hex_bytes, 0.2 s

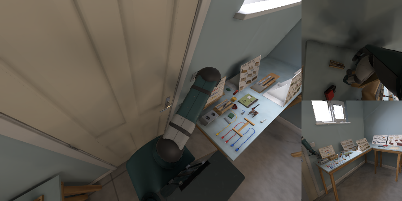R 426 803 607, 26 96 -7, 27 0 96, 20, tips 17 22 106, 17 72 108, 6 44 74. Base. Camera 858, 0 78 62, 100 0 0

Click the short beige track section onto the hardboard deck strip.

81B8388507DC7BD7B2C8F800800800800800800800800800800800800
